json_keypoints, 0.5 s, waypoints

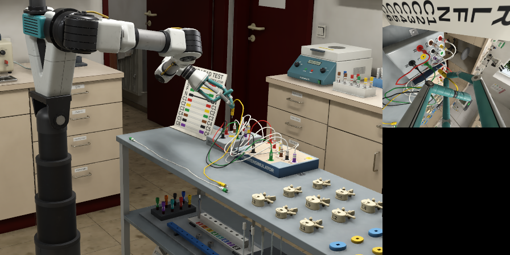R 731 -105 164, 52 -62 -59, 36 -48 80, 34, tips 0 53 154, 7 4 198, -7 4 199. Base. Camera -838 -1829 763, 60 75 -28, 79 -62 2
{"arm": {"points": [668.5, -31.3, 235.5, 720.9, -92.4, 142.6, 740.1, -117.9, 185.6], "thumb": [0.0, 53.2, 154.0], "index": [6.7, 3.7, 198.4], "middle": [-7.5, 4.2, 198.9]}, "base": [0.0, 0.0, 0.000]}

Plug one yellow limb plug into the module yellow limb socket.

{"arm": {"points": [667.8, -31.4, 172.6, 723.7, -95.9, 86.1, 737.1, -113.8, 116.3], "thumb": [0.0, 53.1, 154.1], "index": [-2.9, 2.5, 195.3], "middle": [2.3, 3.8, 195.7]}, "base": [0.0, 0.5, 0.000]}
